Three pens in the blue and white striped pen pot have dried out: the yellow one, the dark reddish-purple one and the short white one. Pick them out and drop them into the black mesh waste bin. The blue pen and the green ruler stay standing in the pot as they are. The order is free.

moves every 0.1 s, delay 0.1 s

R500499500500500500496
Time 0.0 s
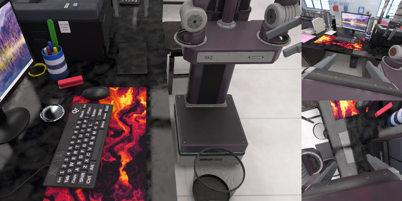C545 R476626501500600500400500499110e540555503 L593611422412546489493510599110e639558487

R500499495499502501500 L506500497500498500500
R498498487498505502489 L515500493500495500500
R496497477496509503500 L527499489500491500500
R494496469494512504491 L536500486500488500500
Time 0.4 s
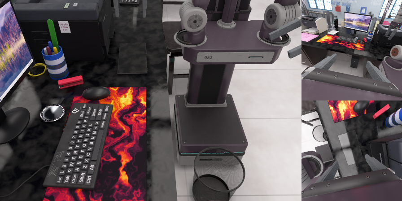C545 R476625498498600498400498504099e540555503 L597611420413546485488510599110e640558487

R492496464492515504500 L543500485500486500500
R490496463491516504490 L548500486500485500500
R487496464491516504500 L548500489500485500500
R484496466491516504490 L545500492500485499500
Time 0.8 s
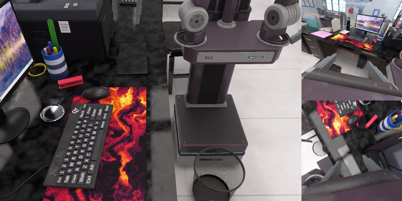C545 R472624483491599489404494526080e540555503 L616611414417546467468510594110e643558488

R481497469491517505500 L537500494500488499500
R477497474491517505490 L527500497500491499500
R474498477492517505500 L516500498500495500500
R471498481493518504491 L507500499
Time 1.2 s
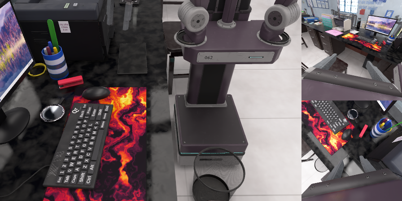C545 R463623471481596481413493549060e537555502 L630611412424546455454511588110e645558490

R469498485493518505500
R467499489494518505491
R467499493495518505500
R466499496495518505492
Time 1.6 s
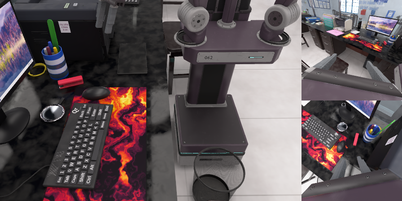C545 R450623465471593480429493570042e531556500 L631611412424546454454511588110e646558490

R466499499495518505500
R466499502496518504493
R467499504496518504500
R468499505496519504495
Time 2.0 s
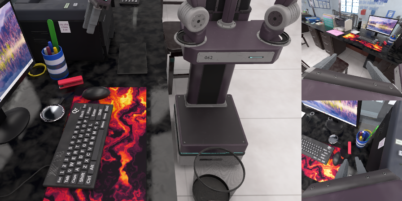C545 R435622464460590483453495588027e522558497 L631611412424546454454511588110e646558490

R471498506496518504500
R474498507496517504500
R479498506497514504500
R485499505498510503500
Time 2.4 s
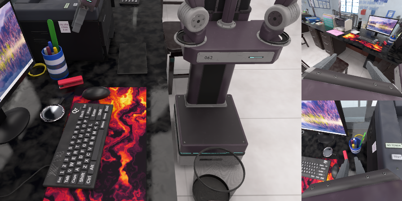C545 R424622467453587489476499597022e516560495 L631611412424546454454511588110e646558490

R492499503498506502500
R497499502499503501497
hold
hold
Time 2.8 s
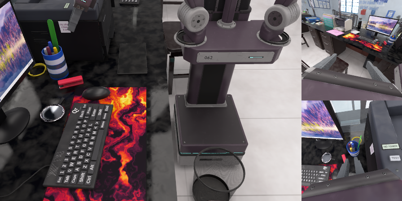C545 R422622467451587490481500598019e515561494 L631611412424546454454511588110e646558490

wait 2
R500499500
hold
R496501499
R489503498
R481506497
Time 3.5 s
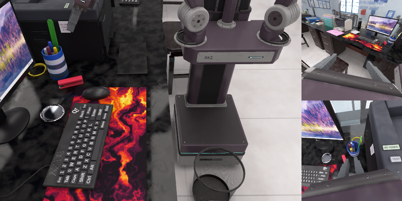C545 R420622467451587490481500598019e514561494 L631611412424546454454511588110e646558490

R474509496
R472513496
R473515496
R478515496
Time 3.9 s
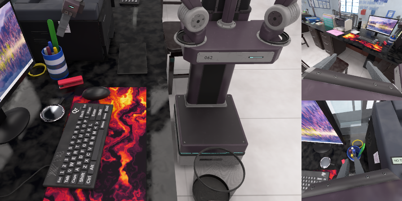C545 R409627465451587491481500598019e505566491 L631611412424546454454511588110e646558490

R484512497
R491507499
hold
hold
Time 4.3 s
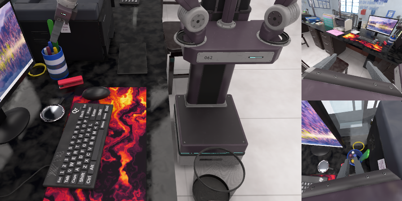C545 R403632464451587491481500598019e498572490 L631611412424546454454511588110e646558490

hold
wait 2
R501498500
hold
hold
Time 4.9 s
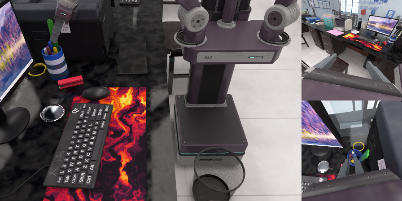C545 R403632464451587490481500598019e498571490 L631611412424546454454511588110e646558490

R501500500
R501508501
R500516501
R500521501
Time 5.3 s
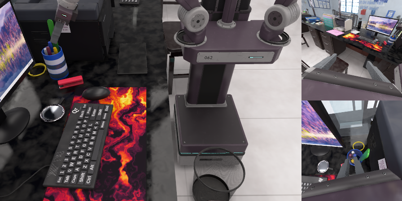C545 R403635464451587490481500598019e498572490 L631611412424546454454511588110e646558490

R500521500
R501517500
R502512500
R501506500
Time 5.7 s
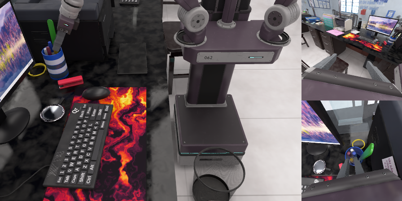C545 R403642464451587490481500598019e497572489 L631611412424546454454511588110e646558490

hold
hold
R501498501500500500495
hold
R501499500
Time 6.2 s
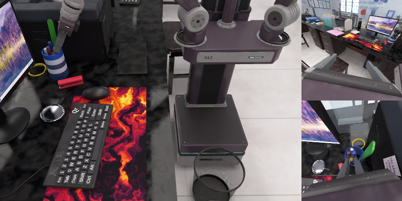C545 R403643464451587490481500598019e497572489 L631611412424546454454511588110e646558490

R501499500500500500496
hold
R501499500500500500496
R501498500500500500505
R500490500
R500482500
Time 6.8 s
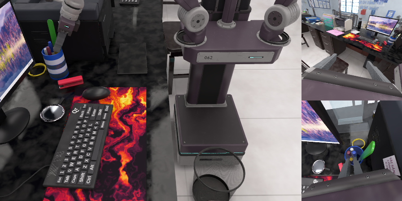C545 R403643464451587491481500598013e497572489 L631611412424546454454511588110e646558490

R501476501
R501472501
R501465500
R501459500
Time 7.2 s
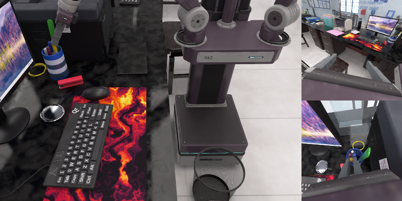C545 R403634464451587491481500598013e497572490 L631611412424546454454511588110e646558490

R501453500
R502452501
R511461505
R520473509
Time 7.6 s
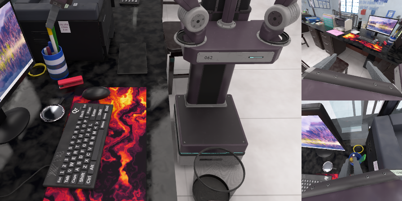C545 R404616464451587490481500598013e496573489 L631611412424546454454511588110e646558490

R522483510
R519490509
R511496505
R504499502
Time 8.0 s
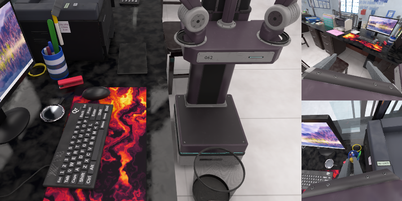C545 R411607468451586490481500598013e503567492 L631611412424546454454511588110e646558490

hold
hold
hold
R510497493500499499500
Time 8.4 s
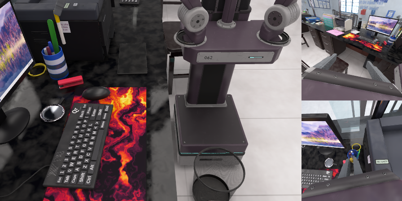C545 R412607469451587491481500598013e504567492 L631611412424546454454511588110e646558490

R520495484500498499500
R532492476499497498500 L501500500
R541492471499495496500
R547493469499494496500
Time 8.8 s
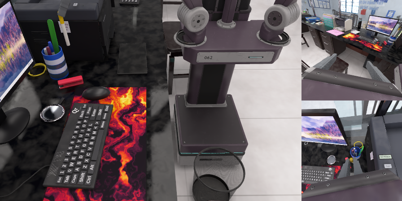C545 R419606463452587489479501598013e509564491 L631611412424546454454511588110e646558490

R550495469499494496500
R552498471499494495500
R553500473499494495500
R554503475499493495500
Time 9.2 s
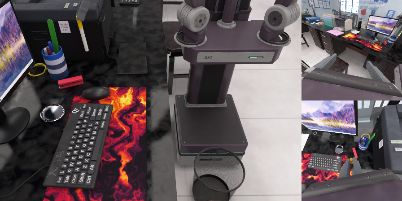C545 R440604450458589485471503596013e521559492 L631611412424546454454511588110e646558490

R555505477500493494500
R555509479500493494500
R555512481500493495500
R555515483501492495500
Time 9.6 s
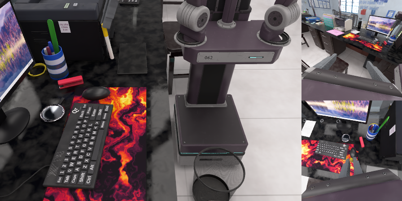C545 R465607439465592481461505592013e534556497 L631611412424546454454511588110e646558490

R555517485501492495500
R554520487501492495500
R553523488502492495500
R552527490503492495500
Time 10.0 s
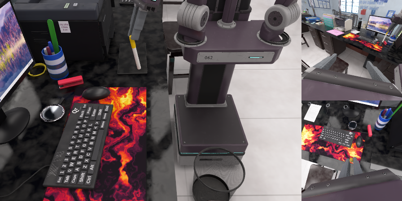C545 R485614434471593479453505588013e539555501 L631611412424546454454511588110e646558490

R550529490503492496500
R549531491503492496500
R547534492503491497500
R545536492503491498500
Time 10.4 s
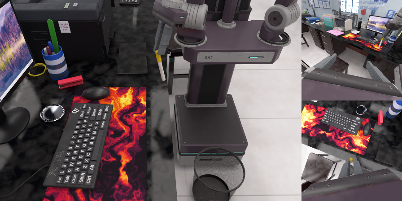C545 R508627429478596481442503582013e541555502 L631611412424546454454511588110e646558490

R544537492503491499500
R543538492503492500500
R542540493503491500500
R540541492503491501500
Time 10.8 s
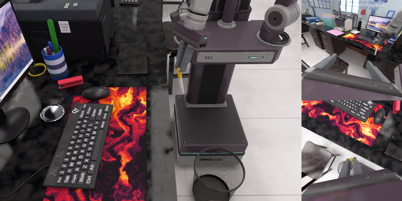C545 R524641426479596483434499575013e541556498 L631611412424546454454511588110e646558490

R539542492503491502500
R538542492502490502500
R537543493502490502500
R536544494501490502500
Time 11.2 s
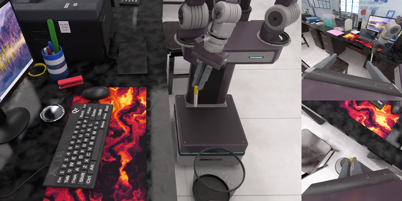C545 R541659423477596484425493565013e545558485 L631611412424546454453511588110e646558490

R536544494501490503500
R535545495501490503500
R533546496501490503500
R532548497500490502500
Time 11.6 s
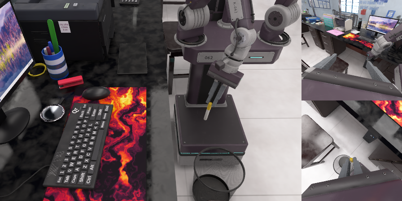C545 R557680420473595483416486553013e559568467 L631611412424546454453511588110e646558490

R530549498500490502500
R528549499500490503500
R527550501500490503500
R526551502499489502500
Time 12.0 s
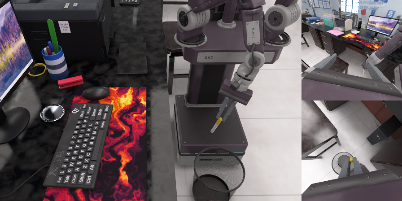C545 R570700419471594480411480540013e574583457 L631611412424546454453511588110e646558490

R523552503499489502500
R521553503499490502500
R519554503498490502500
R518554502497489501500
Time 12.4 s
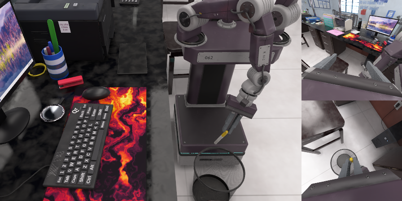C545 R578720420470592476407477528013e584597454 L631611412424546454453511588110e646558490

R517554502496489501500
R516554502495489500500
R514554501494490499500
R511552500495492499500
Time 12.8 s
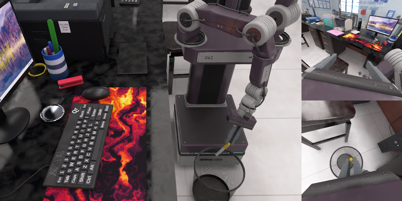C545 R585743421471590467404475515013e593620454 L631611412424546454454510588110e646558490

R507547500497495499500
R504538500498497498500
R502527500
R500515500
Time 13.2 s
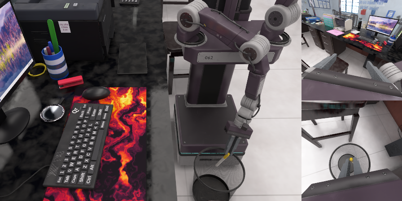C545 R588762421474588461403476509013e595640457 L631611412424546454454510588110e646558490

hold
R499500500500500500500
hold
hold
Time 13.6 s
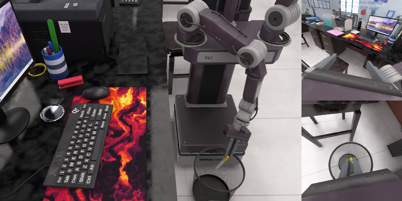C545 R588766421475588460403477509013e594644458 L631611412424546454454510588110e646558490

R500500501
hold
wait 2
R499499500
R498500500
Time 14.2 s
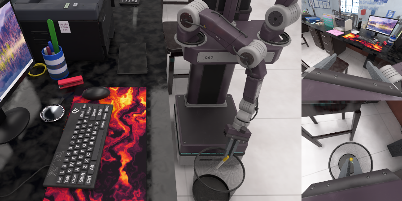C545 R588766421475588460403477509013e594644458 L631611412424546454454510588110e646558490

hold
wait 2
R500499500500500500510
R500499500500500500506
hold
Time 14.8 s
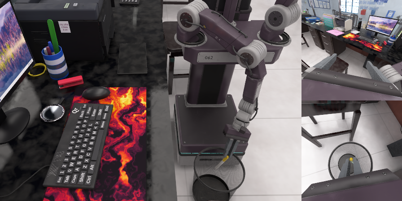C545 R588766421475588460403477509013e594644458 L631611412424546454454510588110e646558490

hold
R499493501500501500500
R499482500501503500500
R498469500501506500500
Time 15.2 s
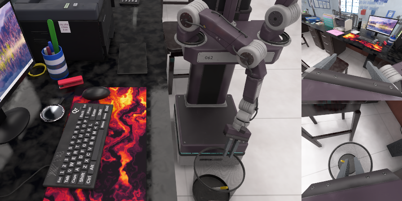C545 R588765421475588461403477509019e594643458 L631611412424546454454510588110e646558490

R496457500501509499500
R492448500501511499500
R487444499502512500500
R483444500501512501500
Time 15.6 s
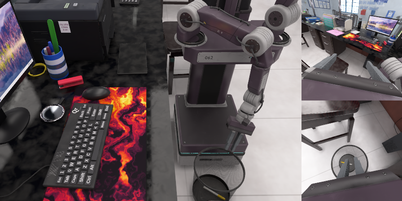C545 R587749421472589465404478520019e594626455 L631611412424546454454510588110e646558490

R480445500501512501500
R476446501501512501500
R473447501500511501500
R470448502500511501500
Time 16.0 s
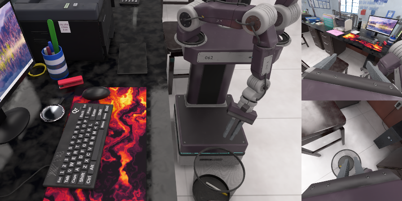C545 R580725421467590471409478535019e588604454 L631611412424546454454510588110e646558490

R467450502500512502500
R464452502500512502500
R462454503500511502500
R460456504501511501500
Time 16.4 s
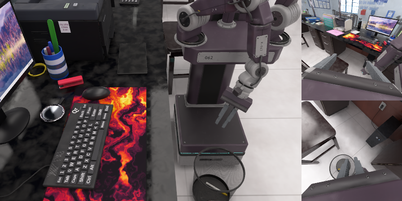C545 R565702421462590477417478551019e573581459 L631611412424546454454510588110e646558490

R458458505501512502500
R456460506501512502500
R454461507501512502500
R453462508501512502500
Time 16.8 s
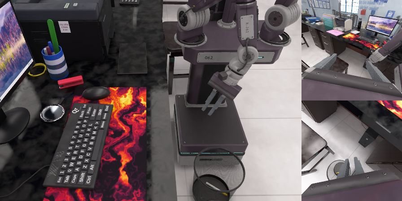C545 R550687423459589483425477562019e562571463 L631611412424546454454510588110e646558490

R452464508501512502500
R452465509501512502500
R451466510501512502500
R450468510501512501500
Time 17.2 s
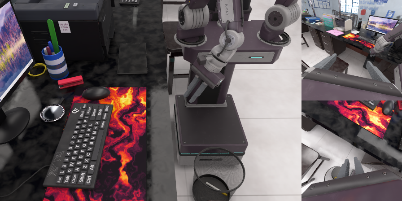C545 R530672426456589491436476573019e549563472 L631611412424546454454510588110e646558490

R450469510501512501500
R450470511501512502500
R449470512500511502500
R448471512499511501500
